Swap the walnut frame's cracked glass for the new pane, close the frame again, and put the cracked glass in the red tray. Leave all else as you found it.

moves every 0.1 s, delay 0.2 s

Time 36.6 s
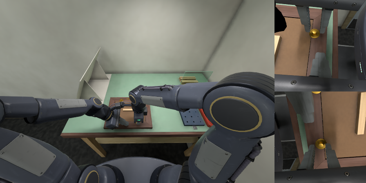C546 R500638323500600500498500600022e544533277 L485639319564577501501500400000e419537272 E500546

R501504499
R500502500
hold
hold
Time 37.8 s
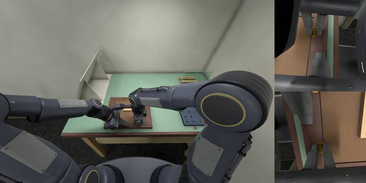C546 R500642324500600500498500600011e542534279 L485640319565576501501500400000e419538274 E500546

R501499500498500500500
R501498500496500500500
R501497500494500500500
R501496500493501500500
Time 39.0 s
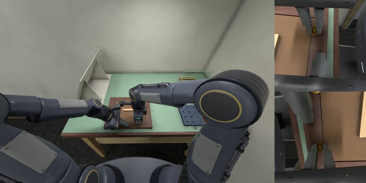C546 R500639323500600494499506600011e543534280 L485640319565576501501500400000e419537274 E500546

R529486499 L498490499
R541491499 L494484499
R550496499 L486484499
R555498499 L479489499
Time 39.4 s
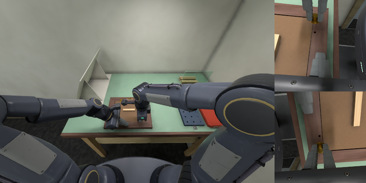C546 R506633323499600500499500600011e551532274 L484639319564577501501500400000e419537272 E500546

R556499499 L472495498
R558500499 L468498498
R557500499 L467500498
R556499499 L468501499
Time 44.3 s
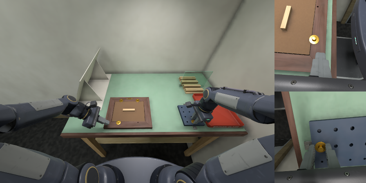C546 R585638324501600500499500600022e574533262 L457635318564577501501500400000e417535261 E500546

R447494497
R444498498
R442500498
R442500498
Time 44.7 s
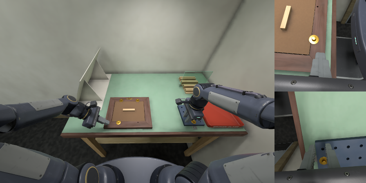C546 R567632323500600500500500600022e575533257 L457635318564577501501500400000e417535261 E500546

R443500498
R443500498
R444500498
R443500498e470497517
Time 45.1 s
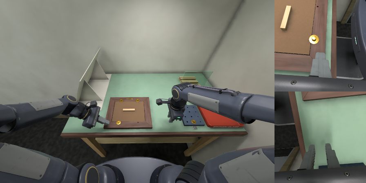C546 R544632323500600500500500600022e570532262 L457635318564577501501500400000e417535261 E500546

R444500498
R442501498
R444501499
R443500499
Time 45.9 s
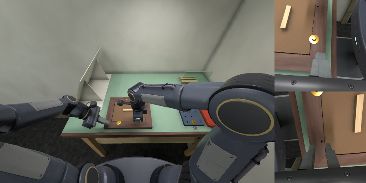C546 R497633322500600500500500600022e544532276 L457635318564577501501500400000e417535261 E500546

R449500498
R466500499
R488500500
hold
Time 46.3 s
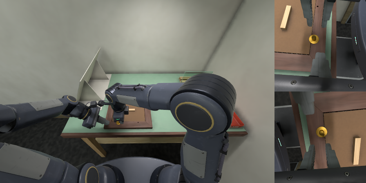C546 R474633322500600500500500600022e528536279 L457635318564577501501500400000e417535261 E500546

hold
hold
R501499499
R502499499
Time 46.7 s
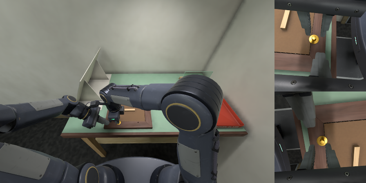C546 R471634322500600500500500600022e526537280 L457635318564577501501500400000e417535261 E500546

R503498499
hold
hold
R501500499
hold
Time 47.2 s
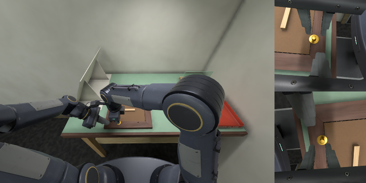C546 R471633322500600500500500600022e526537280 L457635318564577501501500400000e417535261 E500546

R500504500 L501504499
R499511502 L501511500500500499500
R498516503 L501515500
R498516502 L501513500
R500512500501499500500 L501509499
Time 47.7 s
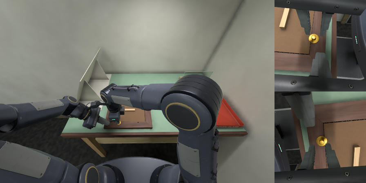C546 R471635322500600500500500600022e525538281 L457637318564577501501500400000e417536263 E500546

R501510499 L501506499
R501507499 L500505500
hold
hold
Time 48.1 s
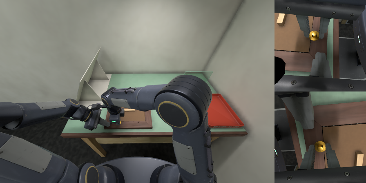C546 R470641323500600500499500600022e523540283 L457641319565576501501500400000e416537267 E500546

R501500500500500500478
hold
hold
hold
hold
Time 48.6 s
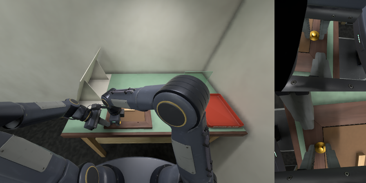C546 R470642323500600500499500600022e522540283 L457641319565576501501500400000e415537267 E500546

hold
hold
hold
R500499499497500500500
R500497499495500500500
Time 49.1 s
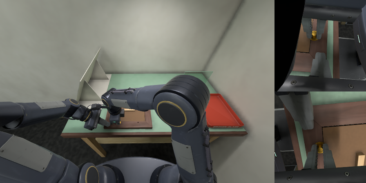C546 R470642323500600501499499600011e522540283 L457641319566576500501500400000e415537267 E500546

R500497499493500500500
R500496499493500500500
R500495500494500500500
R500494500
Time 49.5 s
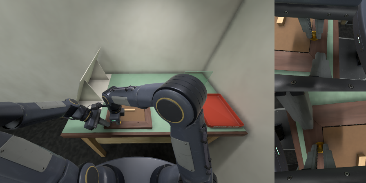C546 R470642323500600494499506600011e522541286 L457641319566576500501500400000e415537267 E500546

R501493500501500500500
R501494499505500500500
R502490499507500500500
R503486500507500500500
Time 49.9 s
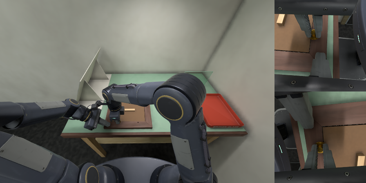C546 R470640323500600492499508600011e523541287 L457641319565576500501500400000e415537267 E500546

R512483502505500500500 L501501499
R524485503503500500500 L500496499
R539489506 L499488500500498502500
R550494507e532490492 L498481500499496502500
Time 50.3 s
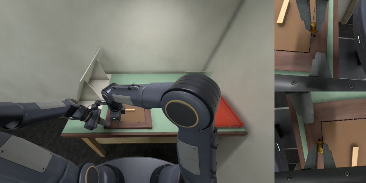C546 R474634324500600500499500600011e526538282 L457640319565576501501500400000e416537267 E500546

R557497508e534492493 L496483500497492504500
R559499509e534494493 L494489500495487505500
R559500510 L492493501494484506500
R560500509 L490495501494483506500
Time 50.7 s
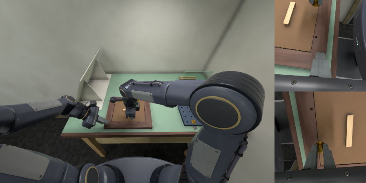C546 R493632327500600500498500600011e539534279 L456634319562579504509497400000e417535260 E500546

R560499509 L489496500494483506500
R559499509 L490497500494483506500
R560499510 L490496501494483506500
R558499509 L490496501494483506500
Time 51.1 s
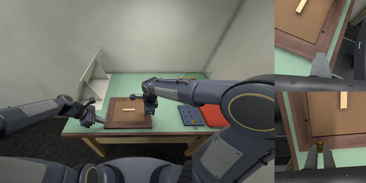C546 R518632331500600500498500600011e553532275 L451632319553584511534490406000e419534253 E500546

R559500509 L489496500493482507500
R558500509500501500500 L489497499493482507500
R559499510 L489496500494483507500
R557499509 L489496500494483506500
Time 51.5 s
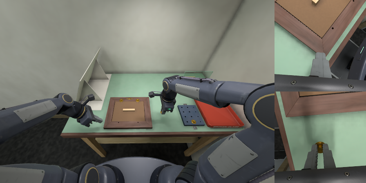C546 R542632335500600500499500600011e563533272 L447631320542590514557486419000e420534248 E500546

R557499509 L489496499494483506500
R558500508e506502504 L488497499493482506500
R554501507 L489496499493483506500
R548503505 L489496499494483507500
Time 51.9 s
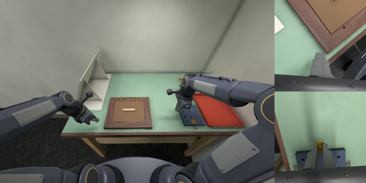C546 R565632339499600500499500600011e569534271 L442630320531594515575486436000e421534245 E500546

R542505503 L489496498494482507500
R535505501 L489496498494482506500
R522504499 L488496499493482506500
R509501499 L489496498493483506500
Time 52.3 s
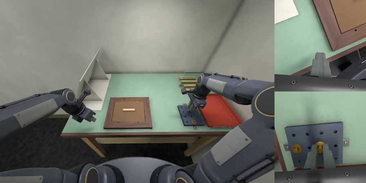C546 R584633342499600500499500600011e571535275 L438628320518598513590489458000e421534244 E500546

L489496498494483506500
L489496498494483506500
L489496498494483506500
L489495498494484506500
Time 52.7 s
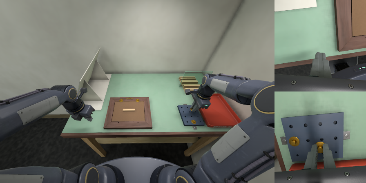C546 R588634342500600500499500600011e573536276 L433627320508599507598494482000e421534246 E500546

L494497498496490504500
L498499499498496502500
hold
hold
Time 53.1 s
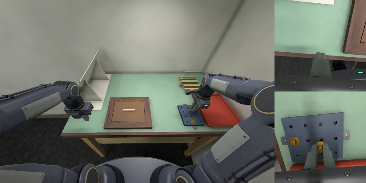C546 R588634341500600500499500600011e573536276 L430626319500600500600500501000e420534248 E500546

hold
hold
R499500499
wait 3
R498506501
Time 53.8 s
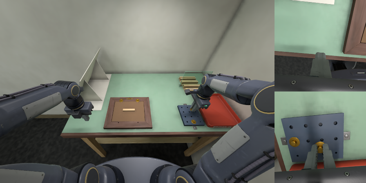C546 R588634341500600500499500600011e572536276 L430626319500600500600500501000e420534249 E500546

R496512502
R496514502500500499500
R498510502
R499508500
R500506499
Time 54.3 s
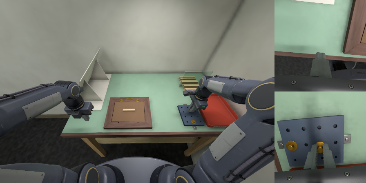C546 R587638342500600500499500600011e572536278 L430626319500600500600500501000e420534249 E500546

R500506499
R500505500
R500504499
R500501499
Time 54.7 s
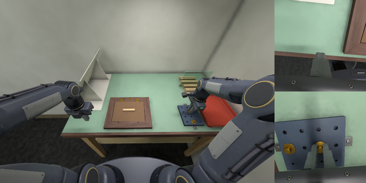C546 R586641343501600500499500600011e572537280 L430626319500600500600500501000e420534249 E500546

hold
hold
R500499499500500500511
hold
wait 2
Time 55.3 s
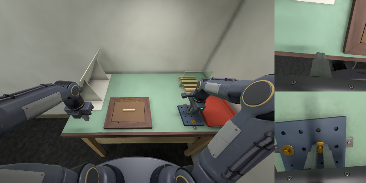C546 R586642343500600500499500600011e572537281 L430626319500600500600500501000e420534249 E500546

hold
hold
R496488499500500500510
R490478498
R478474497
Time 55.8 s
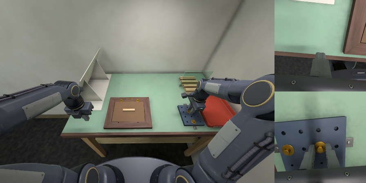C546 R586642343501600500499500600022e572537281 L430626319500600500600500501000e420534249 E500546

R466479496
R455486497500500501500
R449493499
R446498500 L500499499
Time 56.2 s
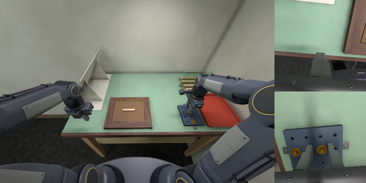C546 R578634342500600500499500600032e571535275 L430626319500600500600500501000e420534249 E500546

R444500500
R445501500e480498508
R445501500
R446500500
